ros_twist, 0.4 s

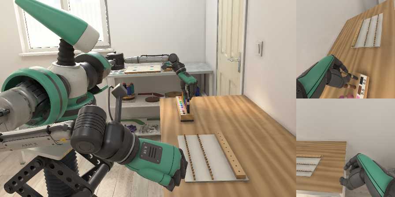R 512 -388 211, 2 60 -80, 100 -3 -1, 13, tips 15 27 124, 15 67 126, 6 44 74, -10 41 66, -21 39 60. L 474 461 131, 0 -1 -100, -84 54 0, 0, tips 15 -37 124, 16 -60 125, 7 -44 70, -10 -41 61, -22 -40 55. Base. Camera 603 -880 522, -24 93 -28, 97 24 -5

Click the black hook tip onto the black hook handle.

right_twist: {linear: {x: 0.000, y: 0.000, z: 0.000}, angular: {x: 0.00, y: 0.00, z: 0.00}}
right_gripper: {position: 0.013}
right_thumb: {thumb_x: 0.000, thumb_y: 0.000, thumb_z: 0.000}
right_index: {index_x: 0.000, index_y: 0.000, index_z: 0.000}
right_middle: {middle_x: 0.000, middle_y: 0.000, middle_z: 0.000}
right_ring: {ring_x: 0.000, ring_y: 0.000, ring_z: 0.000}
right_little: {little_x: 0.000, little_y: 0.000, little_z: 0.000}
left_twist: {linear: {x: 0.000, y: 0.000, z: 0.002}, angular: {x: 0.00, y: 0.00, z: 0.00}}
left_gripper: {position: 0.013}
left_thumb: {thumb_x: 0.000, thumb_y: 0.014, thumb_z: 0.000}
left_index: {index_x: -0.001, index_y: -0.009, index_z: 0.000}
left_middle: {middle_x: 0.000, middle_y: 0.000, middle_z: 0.005}
left_ring: {ring_x: 0.000, ring_y: 0.000, ring_z: 0.008}
left_little: {little_x: -0.002, little_y: 0.001, little_z: 0.007}
cmd_vel: {linear: {x: 0.000, y: 0.000}, angular: {z: 0.000}}
